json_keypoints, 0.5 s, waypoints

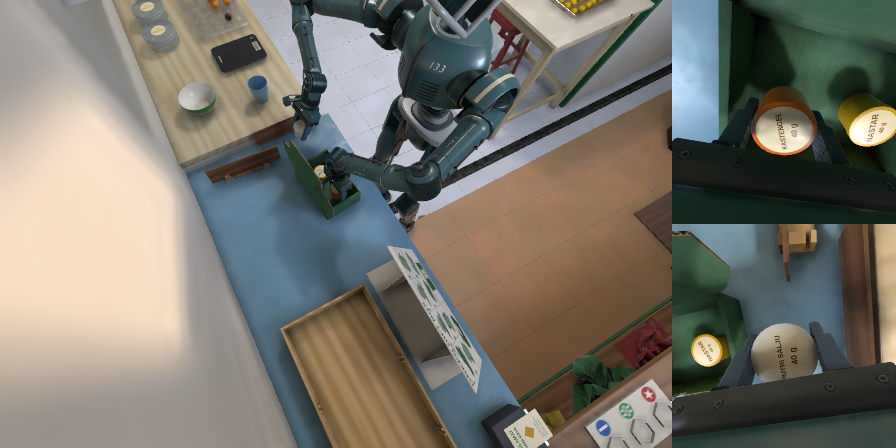R 455 -206 134, 41 -1 -91, 0 -100 1, 58. L 453 52 58, 0 0 -100, 0 -100 0, 58. Base. Camera 770 525 1129, -20 -31 -93, -83 55 0
{"right": {"points": [406.5, -204.3, 243.1, 455.6, -167.1, 133.1, 455.3, -244.6, 134.0]}, "left": {"points": [453.8, 52.0, 178.3, 453.4, 13.5, 58.2, 453.2, 91.2, 58.4]}, "base": [0.0, 0.0, 0.000]}

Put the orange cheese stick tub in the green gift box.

{"right": {"points": [406.2, -204.5, 243.6, 455.4, -170.1, 133.6, 455.1, -241.9, 134.5]}, "left": {"points": [452.1, 52.9, 142.0, 452.2, 8.2, 21.9, 452.1, 97.9, 22.0]}}
